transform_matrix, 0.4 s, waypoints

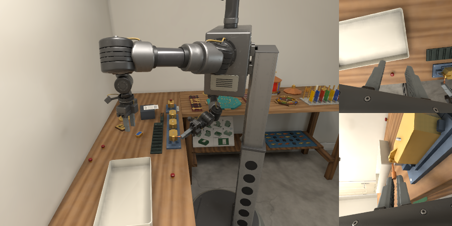R 281 28 64, 56 78 -27, 14 -42 -90, 7. L 440 341 283, 0 0 -100, 0 -100 0, 40. Base. Camera -39 1091 762, 32 -84 -43, -94 -33 -4
right matrix: 0.817 0.142 0.560 0.281 -0.464 -0.416 0.782 0.028 0.344 -0.898 -0.274 0.064; gripper: 0.007
left matrix: 1.000 0.000 0.002 0.440 0.000 -1.000 -0.005 0.341 0.002 0.005 -1.000 0.283; gripper: 0.040
base: 0.000 0.000 0.000

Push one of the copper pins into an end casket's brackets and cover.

right matrix: 0.816 0.142 0.560 0.288 -0.464 -0.416 0.782 0.028 0.344 -0.898 -0.274 0.066; gripper: 0.000
left matrix: 1.000 0.000 0.002 0.440 0.000 -1.000 -0.004 0.341 0.002 0.004 -1.000 0.283
